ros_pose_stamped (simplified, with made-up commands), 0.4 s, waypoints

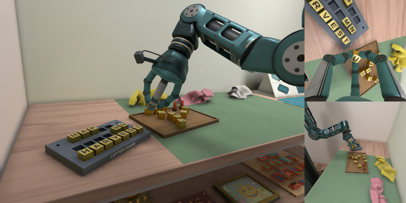R 456 24 101, 43 2 -90, 48 -85 21, 21, tips 0 -16 152, 17 10 153, -17 10 152. Camera 109 419 248, 64 -72 -26, -73 -68 6
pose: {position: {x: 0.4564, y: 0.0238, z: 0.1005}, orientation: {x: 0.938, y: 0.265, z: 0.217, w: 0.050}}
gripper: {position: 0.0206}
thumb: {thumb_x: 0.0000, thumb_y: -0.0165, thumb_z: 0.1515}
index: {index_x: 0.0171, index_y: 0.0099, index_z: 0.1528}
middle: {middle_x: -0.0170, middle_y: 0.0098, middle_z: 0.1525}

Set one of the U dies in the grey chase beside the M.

pose: {position: {x: 0.4779, y: 0.0798, z: 0.0980}, orientation: {x: 0.979, y: 0.174, z: 0.110, w: -0.004}}
gripper: {position: 0.0060}
thumb: {thumb_x: 0.0000, thumb_y: -0.0123, thumb_z: 0.1496}
index: {index_x: 0.0022, index_y: 0.0059, index_z: 0.1462}
middle: {middle_x: -0.0020, middle_y: 0.0068, middle_z: 0.1455}
